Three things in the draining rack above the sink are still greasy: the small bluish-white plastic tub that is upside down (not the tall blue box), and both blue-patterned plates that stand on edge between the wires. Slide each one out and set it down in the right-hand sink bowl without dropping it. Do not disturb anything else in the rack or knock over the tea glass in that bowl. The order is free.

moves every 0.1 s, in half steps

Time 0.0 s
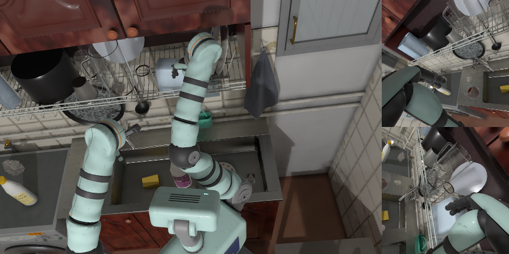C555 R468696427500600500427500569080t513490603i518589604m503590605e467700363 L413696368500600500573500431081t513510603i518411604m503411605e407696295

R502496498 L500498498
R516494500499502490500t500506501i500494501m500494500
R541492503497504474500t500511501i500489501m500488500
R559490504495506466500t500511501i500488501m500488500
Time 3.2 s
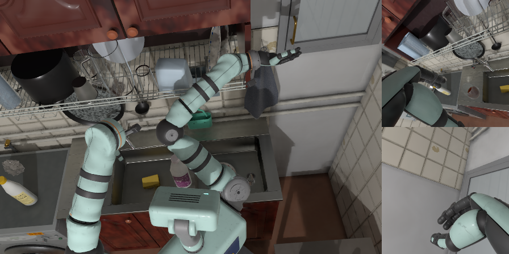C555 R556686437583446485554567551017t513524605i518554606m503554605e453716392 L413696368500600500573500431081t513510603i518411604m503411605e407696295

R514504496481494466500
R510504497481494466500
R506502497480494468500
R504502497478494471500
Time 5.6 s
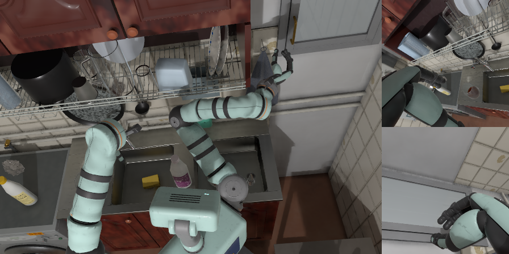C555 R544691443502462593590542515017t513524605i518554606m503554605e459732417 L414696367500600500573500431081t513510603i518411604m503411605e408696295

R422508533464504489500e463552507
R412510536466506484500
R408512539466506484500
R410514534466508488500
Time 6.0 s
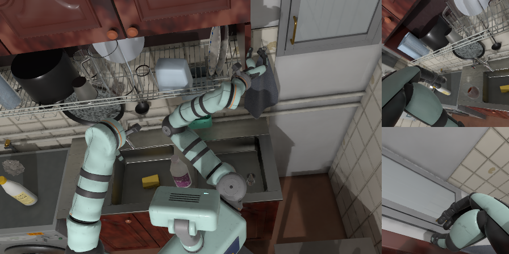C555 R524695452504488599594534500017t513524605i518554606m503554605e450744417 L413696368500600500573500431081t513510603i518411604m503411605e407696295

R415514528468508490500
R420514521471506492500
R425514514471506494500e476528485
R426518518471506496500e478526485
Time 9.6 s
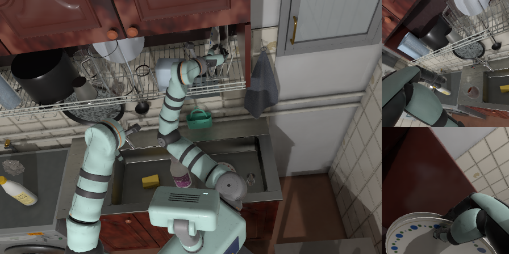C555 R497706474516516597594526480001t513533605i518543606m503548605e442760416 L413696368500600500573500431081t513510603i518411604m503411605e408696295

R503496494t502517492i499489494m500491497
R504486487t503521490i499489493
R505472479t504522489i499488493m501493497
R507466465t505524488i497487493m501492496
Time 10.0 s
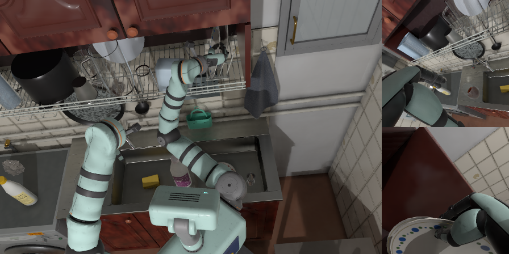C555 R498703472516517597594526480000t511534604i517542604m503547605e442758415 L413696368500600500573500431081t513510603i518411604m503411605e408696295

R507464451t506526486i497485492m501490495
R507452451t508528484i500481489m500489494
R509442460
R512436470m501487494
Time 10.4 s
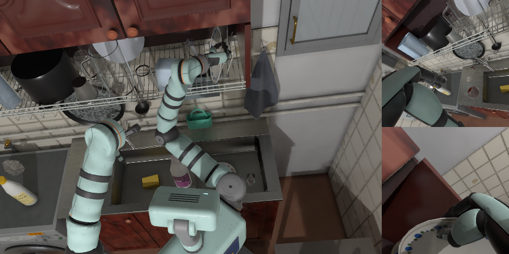C555 R499693463516517597594526480000t509535603i517542604m502548605e443749412 L413696367500600500573500431081t513510603i518411604m503411605e408696295

R511438476t510527485i499482490
R506460485
Rt510526485m499486492
hold
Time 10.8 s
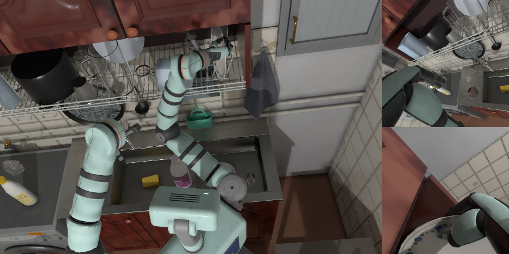C555 R501687461516517597594526480000t508536603i517542604m502549606e445742411 L413696368500600500573500431081t513510603i518411604m503411605e408696295

hold
hold
Rt512527485m504488494
R501494492
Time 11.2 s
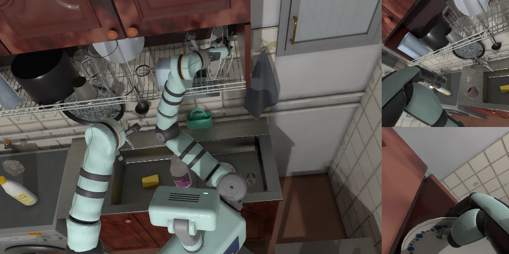C555 R500687461516517597594526480000t509535603i517542605m502547605e445742411 L413696368500600500573500431081t513510603i518411604m503411605e408696295

R501494490
hold
Ri499483490m500486493
hold
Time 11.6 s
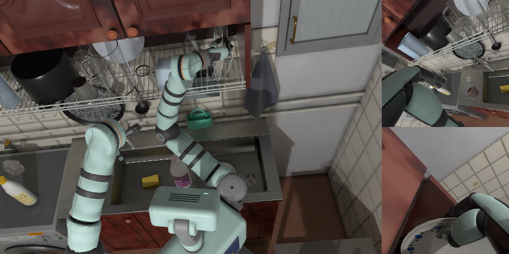C555 R501687461516516597594526480000t509535603i517542604m504548605e445742411 L413696368500600500573500431081t513510603i518411604m503411605e408696295

hold
R502488467
R504480437
R506482412
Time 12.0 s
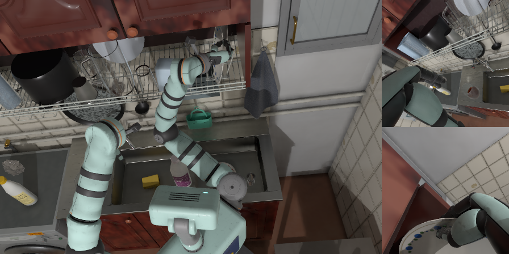C555 R501685453516516597594526480000t510535603i518542604m504548605e444740408 L413696368500600500573500431081t513510603i518411604m503411605e408696295

R511490400t513527485m500486492e489490477
R517498399496500503500
R527504401489500508500
R542510408481500511500
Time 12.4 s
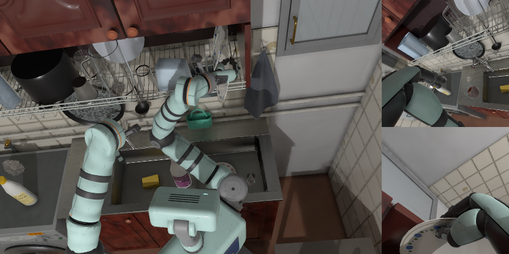C555 R505686431515522596594528479000t510535603i518542604m504548605e442736402 L413696367500600500573500431081t513510603i518411604m503411605e408696295

R552516410476500515500
R559522415472500518500
R562530423468498520500
R559546444469496522500t513527484m500485491
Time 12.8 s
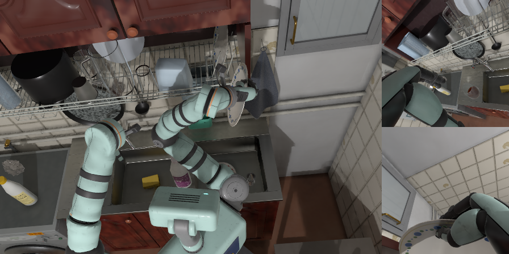C555 R517693414509544589590536474000t511535603i518542604m504548605e447724396 L413696368500600500573500431081t513510603i518411604m503411605e408696295

R554566464471496524500
R546582486473496526500
R539590503475494526500t513528484i498484491m501486492e527498537
R532594514479494525500
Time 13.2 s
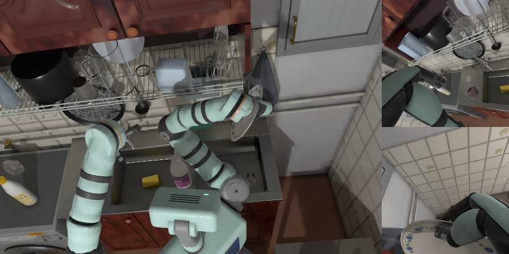C555 R527713412495560580583547470000t512534603i518542604m506547605e453721400 L413696367500600500573500431081t513510603i518411604m503411605e408696295

R529596520481494525500
R527596523481492523500m497484490
R524594525483494523500
R522592527485494522500
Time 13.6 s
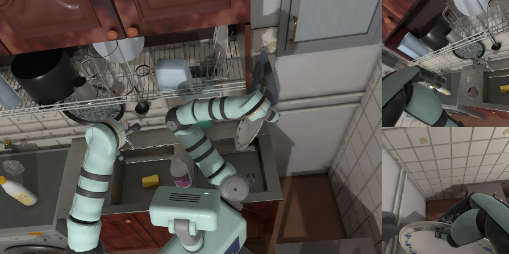C555 R532736419480568570576557467000t511534604i518541604m504547605e458724409 L413696368500600500573500431081t513510603i518411604m503411605e407696295

R518592528487492522500t514529483i498485492m500485491
R514594530487492520500
R511594533488490518500m501487492e524532543
R507594535488488516500
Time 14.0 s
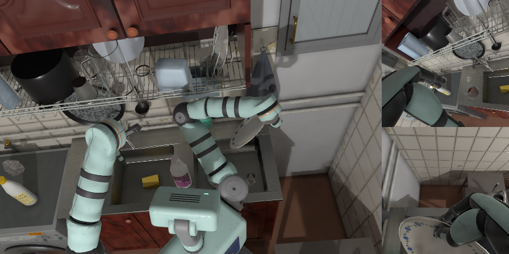C555 R534758426465570561569564467000t514534604i518542604m506546604e463730418 L413696368500600500573500431081t513510603i518411604m503411605e407696295

R503592536490486514500
R497592537491484511500t511529483m497485491
R493592535493482509500m497484490
R489590536493480505500
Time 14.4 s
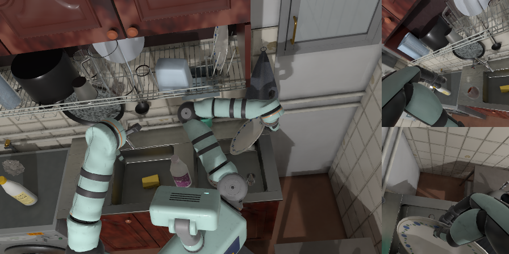C555 R533780435452571551568567471000t514533604i518542604m504546604e465738425 L413696368500600500573500431081t513510603i518411604m503411605e407696295

R483590537494476503500m499486492
R477590539498474502500m501489494e491554519
R473588542500472500500e486560516
R469586542499470496500
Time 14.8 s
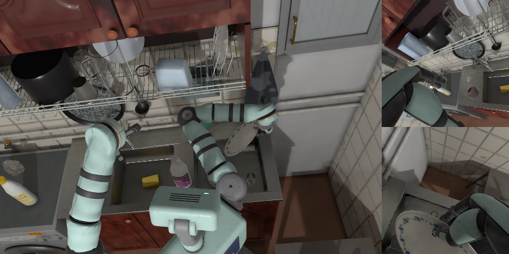C555 R528801444443572538573566484000t516533604i518543605m505544604e463750429 L413696368500600500573500431081t513510603i518411604m503411605e407696295

R463584541501468494500t507530483i498483491
R457580540505466493500
R453578541507466491500
R451576539507464491500m499489493
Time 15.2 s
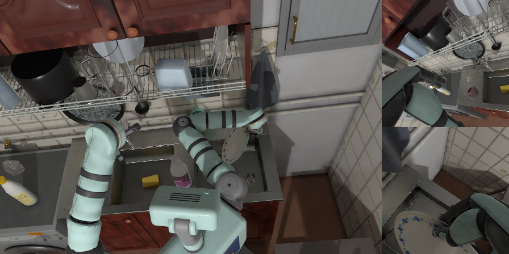C555 R518820454439575525579562505000t516533604i518543605m505544604e456764428 L413696368500600500573500431081t513510603i518411604m503411605e407696295

R451576539509464491500
R451580539509466493500e471572480
R451582537509468493500m497486491
R454582532509470495500
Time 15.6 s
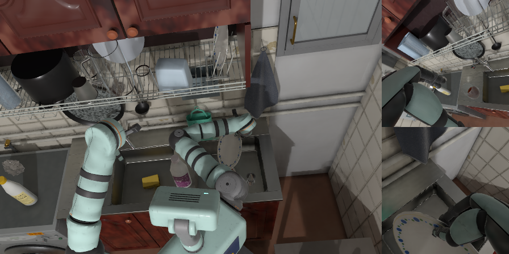C555 R508839462439578514578556528000t515533604i518542605m506545603e449779423 L413696368500600500573500431081t513510603i518411604m503411605e408696295

R455580528510472497500
R459580522508476501500i498484491m499489493
R464578515508482503500
R469576508509488507500
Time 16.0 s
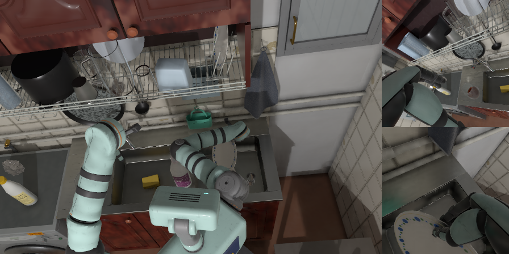C555 R500858466437577509572554543000t515533604i517543604m505544603e448792420 L413696368500600500573500431081t513510603i518411604m503411605e408696295

R474578502510492511500
R481580493508498517500
R486580484507504521500t506530483
R487578480507508523500
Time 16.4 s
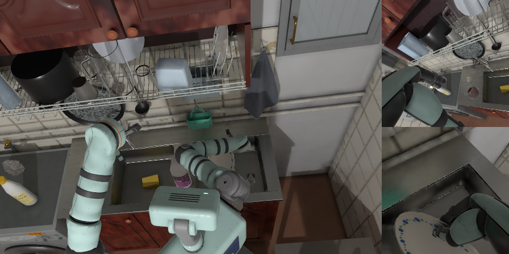C555 R496876465428568513565560546000t515533604i517543604m506544603e451802419 L413696368500600500573500431081t513510603i518411604m503411605e408696295

R487574480507508523500
R492544487506506513500
hold
R497496496500500502500
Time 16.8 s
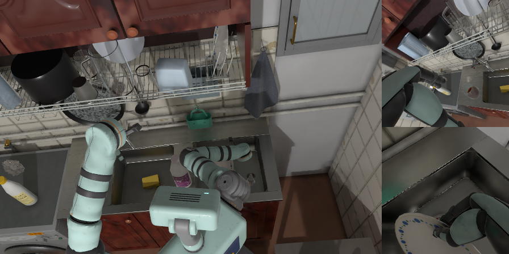C555 R494885463423562518562564546000t514533604i517542604m506545603e455808418 L413696368500600500573500431081t513510603i518411604m503411605e408696295

R497494496
hold
hold
hold
R502494500
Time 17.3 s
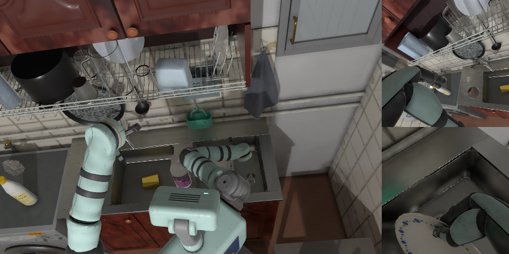C555 R494885463423561518562564546000t514533604i517542604m506545603e455808418 L413696368500600500573500431081t513510603i518411604m503411605e408696295

R500494500498500502500
hold
hold
hold
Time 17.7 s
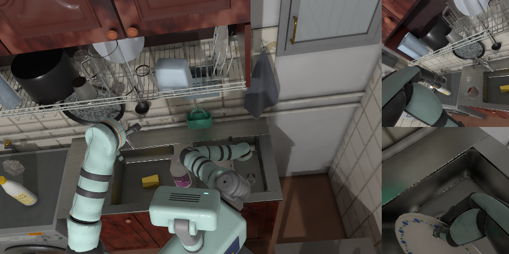C555 R494885463423561517561564546000t514533604i517542604m506545603e455808419 L413696368500600500573500431081t513510603i518411604m503411605e408696295

R500520498498500502500
R497546496495500505500
R499554496495500507500e524552481
R499554496495500507500e525556476
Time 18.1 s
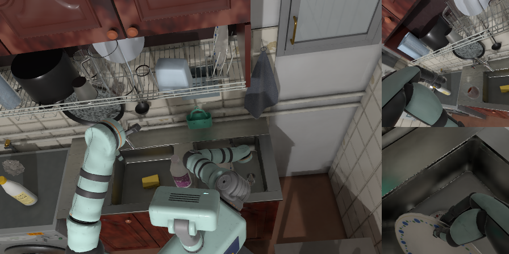C555 R493893464421559515559567544000t514533604i517542604m506545603e459815417 L413696368500600500573500431081t513510603i518411604m503411605e408696295

R499554496495500507500
R506552501497500506500
R517546510e543544488
R526542515e548548483
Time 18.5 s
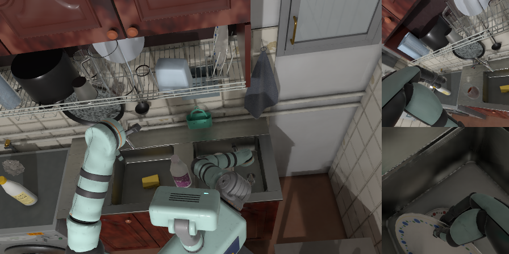C555 R495906465419557514556571543000t514533604i517542604m506545603e467824414 L413696368500600500573500431081t513510603i518411604m503411605e408696295

R528542516500500500500e554548481
R528542516t506530483i499484492e558548478
R526544515e563546475
R522546513e566540477
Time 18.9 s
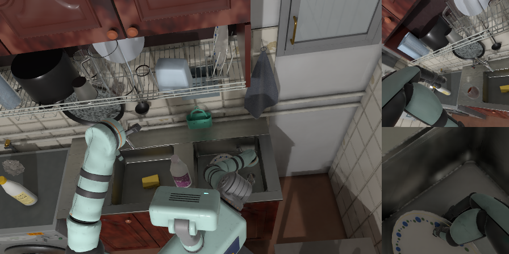C555 R500916469419557513556571543000t515534604i518544605m505544603e480835409 L413696368500600500573500431081t513510603i518411604m503411605e407696295

R517544510e565528485
R515540506t504528484
R511534505
R508528503
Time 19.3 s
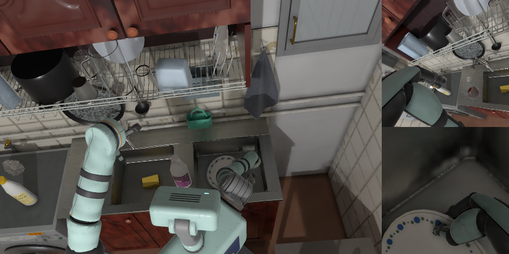C555 R503926471418556513556571542000t516535603i518545605m505544603e493839407 L413696368500600500573500431081t513510603i518411604m503411605e407696295

R506522501
R506516501t502527485i498481490
R504506499
R502498498
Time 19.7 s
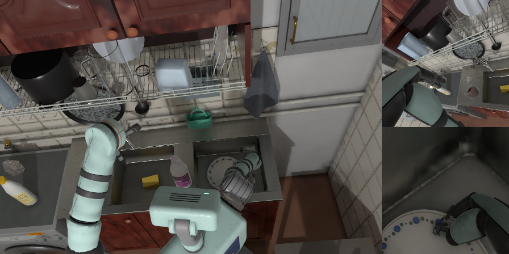C555 R504931472418556513556571543000t516535603i518545605m506544603e501839408 L413696368500600500573500431081t513510603i518411604m503411605e407696295

Rt502526485i498480489m499490494
R500496498500500498500
Rm500491496
Rt501526485m502497499
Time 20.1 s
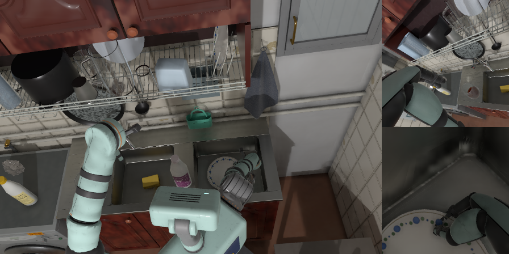C555 R504931472419557513556571542000t516536603i518545605m502543603e501839408 L413696368500600500573500431081t513510603i518411604m503411605e407696295

Rt501520490i498485493m501498500
R500494498502500498500t500507497i499494498m498499499
R500494498503500495500t500499500i499500500m498499499
R498494498503500495500t500498500i499501500m499500499
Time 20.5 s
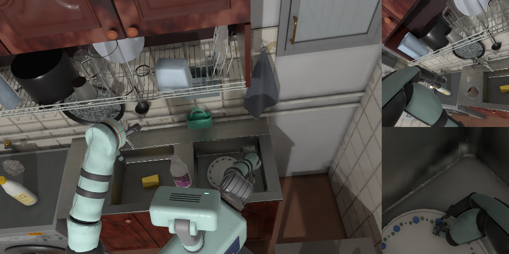C555 R504931472420558514557570543000t516535603i519547606m502544604e500840407 L414696368500600500573500431081t513510603i518411604m503411605e407696295

R498494498503500495500t500498500i500501499m499501499
Rt500498500i500501499m499502499
R502496498504500497500t499494500i500505499m499506500
R502496498503500495500t498488501i500512499m500513501
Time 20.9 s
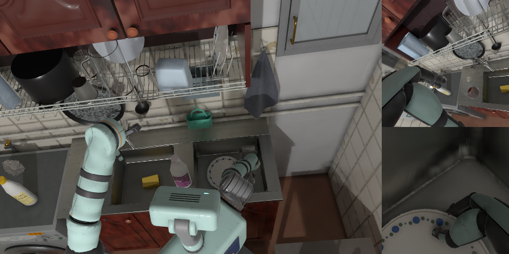C555 R504931472421559515559567545004t516532603i518550605m501548603e498840407 L413696368500600500573500431081t513510603i518411604m503411605e407696295

R502494498503502495500t497489501i499512499m501514501
R504492501503502495500i499509499m502508501
R508494503505500493500t498496500m502502501
R513494508505500493500t499498500i500499501m502499501
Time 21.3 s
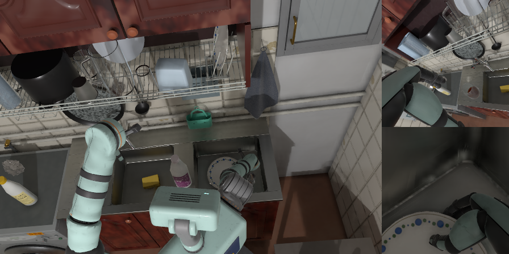C555 R506930472424562517562564546027t513521604i518562604m502559605e496840406 L413696368500600500573500431081t513510603i518411604m503411605e407696295

R515492510505500493500i500496501
R517480510505500493500
R515464508505500495500
R507440505
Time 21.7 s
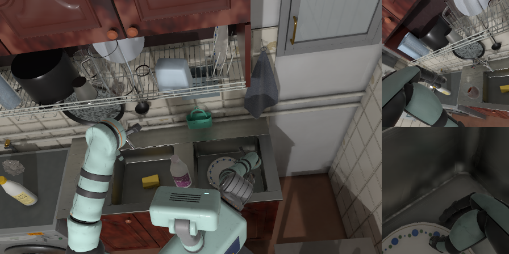C555 R509927475426565519565559548026t513520604i517559605m503559605e494840406 L414696368500600500573500431081t513510603i518411604m503411605e407696295

R500416500e427480510
R493402495
R491394491
R494390489498502500500
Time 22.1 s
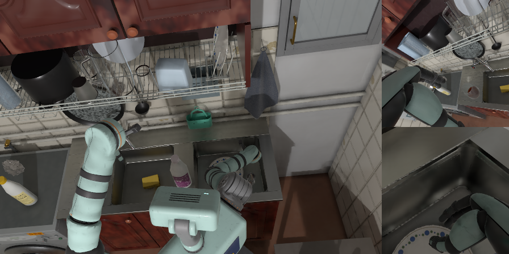C555 R509907475427565520565558548026t513520604i517558605m504559605e477834408 L413696368500600500573500431081t513510603i518411604m503411605e407696295

R500390486494504503500
R514390482493510505500
R527392478489516508500
R537396473485522510500
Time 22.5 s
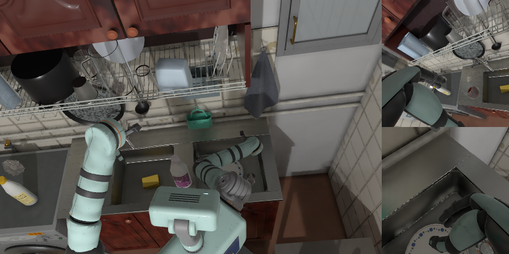C555 R512883471427565523568562540026t513520604i517558605m504559605e467824414 L413696368500600500573500431081t513510603i518411604m503411605e408696295

R542398470485524512500
R546400470484526512500
R550402467482528513500
R552404467482530513500
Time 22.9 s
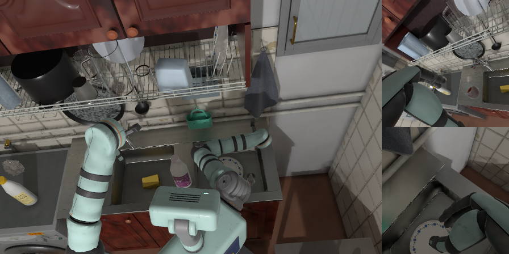C555 R522862465428562531568571518026t513520604i518558605m504559605e468809426 L413696368500600500573500431081t513510603i518411604m503411605e408696295

R552404467482530513500
R550400467484528512500
R546398468485528510500
R540398466487528506500
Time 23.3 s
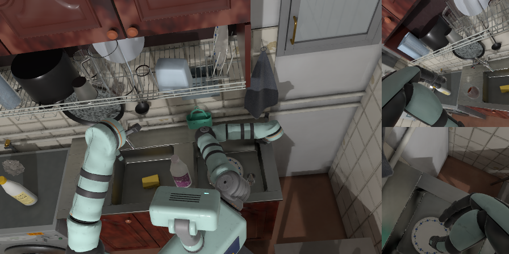C555 R532841459431560540563577494026t513520604i518558605m504559605e475792436 L413696368500600500573500431081t513510603i518411604m503411605e407696295

R533396463488528504500
R525392464490528501500
R519390465494528497500e501444506
R511390464497528492500
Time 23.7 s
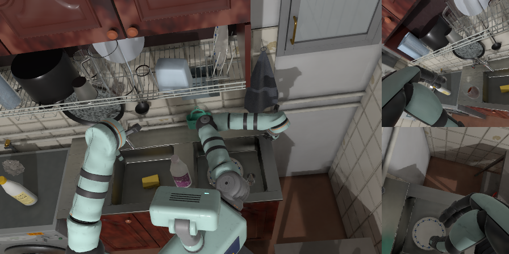C555 R539819452441563551560576476026t513520604i518558605m504559605e477777438 L413696368500600500573500431081t513510603i518411604m503411605e407696295

R503390465499526490500
R495390464500524488500
R489390465502522484500e470466488
R481392466505522479500e463476483
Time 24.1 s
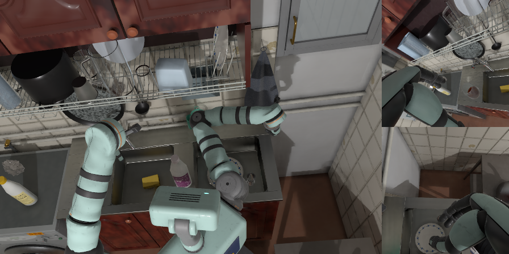C555 R538796445458568561562570464026t513520604i518558605m504559605e471768436 L413696368500600500573500431081t513510603i518411604m503411605e407695295

R475392467507520477500e459476479
R469392468509518475500e459482477
R465392468509518475500e457488478
R462394473510516472500e463492477
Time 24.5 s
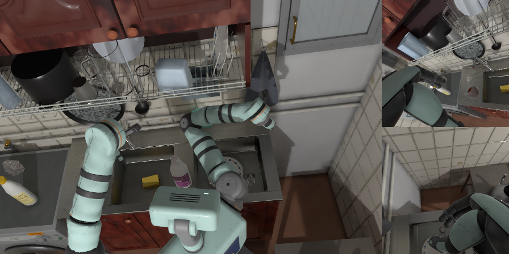C555 R533773438481570569568560458026t513520604i518558605m504559605e462764432 L413696368500600500573500431081t513510603i518411604m503411605e407696295

R463394477512514472500e465492479
R463394481515510474500e471486480
R462392487515508474500e473482479
R461394493517506474500e475480477
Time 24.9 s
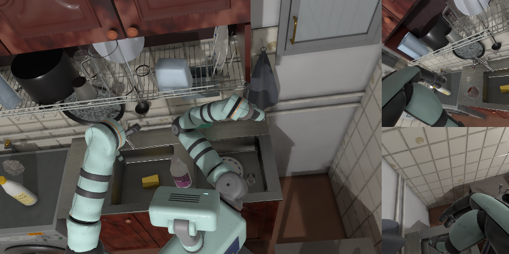C555 R525750435502564577576549457026t513520604i518558605m504559605e455761427 L413696368500600500573500431081t513510603i518411604m503411605e408696295

R460394499521502473500e475480477
R459396508523496475500e479482481
R458398516525490474500e481478478
R459404526525484476500e479482479
